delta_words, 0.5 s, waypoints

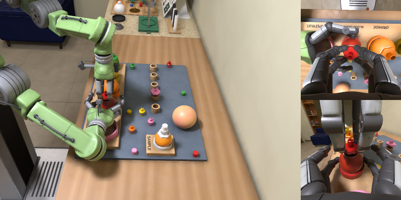R -128 662 752, 6 11 99, 100 0 -6, 99, tips 19 -58 146, 18 57 146, -18 38 149, -18 -38 149. L -129 629 755, 0 100 0, -2 0 100, 14, tips 19 15 146, 18 -16 145, -18 -18 146, -18 18 146. Base. Camera 1604, 4 65 76, 100 -6 0

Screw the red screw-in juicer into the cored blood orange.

R right 0 tipaway 0 open 1t500500500i500500500m500489499r500510499 L down 6 cw 61 close 14t499496499i500505498m500508497r500491497 B501500500
